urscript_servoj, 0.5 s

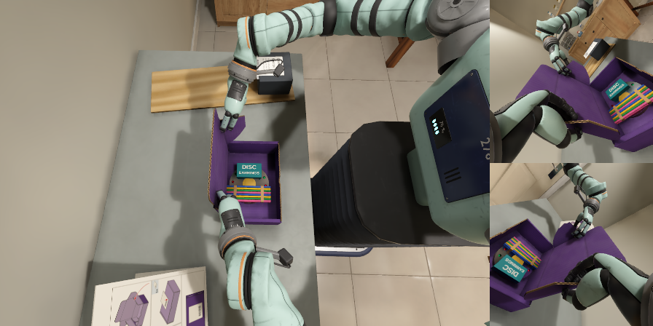R joints 41 45 -26 109 95 -78 -8, 490 -116 992, 24 12 -96, 25 95 18, 9, tips 11 32 101, 17 50 103, 4 57 103. L joints 52 57 -46 111 94 -57 -7, 487 106 992, 24 -12 -96, -26 95 -19, 15, tips 11 -28 102, 17 -52 103, 4 -58 103. Torso joints 286. Base. Camera 445 182 1533, 1 -33 -94, -100 -3 0
servoj([0.7177, 0.7790, -0.4618, 1.8984, 1.6635, -1.3585, -0.1436]) # right
rq_move(225) # right
set_thumb([0.011, 0.032, 0.101]) # right
set_index([0.017, 0.050, 0.103]) # right
set_middle([0.004, 0.057, 0.103]) # right
servoj([0.9157, 0.9968, -0.8052, 1.9287, 1.6459, -0.9948, -0.1199]) # left
rq_move(209) # left
set_thumb([0.011, -0.028, 0.102]) # left
set_index([0.017, -0.052, 0.103]) # left
set_middle([0.004, -0.058, 0.103]) # left
set_torso([0.286])
set_base([0.000, 0.000, 0.0000])

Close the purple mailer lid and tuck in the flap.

servoj([0.6398, 0.7387, -0.4420, 2.0037, 1.3918, -1.2952, 0.4162]) # right
rq_move(156) # right
set_thumb([0.013, 0.019, 0.105]) # right
set_index([0.018, 0.061, 0.106]) # right
set_middle([0.003, 0.064, 0.106]) # right
servoj([0.8451, 0.9767, -0.7796, 2.0366, 1.2917, -0.9704, 0.5832]) # left
rq_move(172) # left
set_thumb([0.014, -0.024, 0.103]) # left
set_index([0.018, -0.059, 0.106]) # left
set_middle([0.003, -0.061, 0.105]) # left
